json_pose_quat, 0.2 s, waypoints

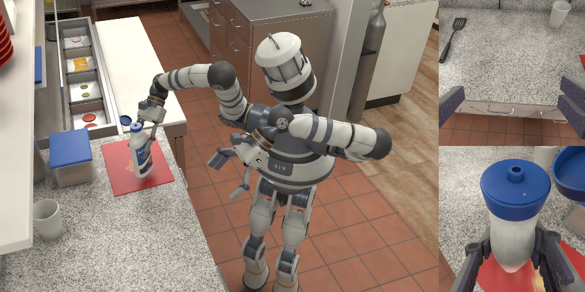R 301 -438 1060, 75 2 -66, 1 -100 -1, 45. L 452 -52 1183, 54 -47 -70, -66 -75 0, 120. Camera 1173 303 1981, -69 -34 -64, -45 89 0
{"right": {"position": [0.301, -0.438, 1.060], "rotation": [0.009, -0.912, -0.003, -0.409], "gripper": 0.045}, "left": {"position": [0.452, -0.052, 1.183], "rotation": [0.134, 0.863, -0.324, 0.363], "gripper": 0.120}}

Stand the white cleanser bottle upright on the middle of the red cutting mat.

{"right": {"position": [0.269, -0.478, 1.058], "rotation": [-0.022, -0.911, 0.065, -0.407], "gripper": 0.037}}
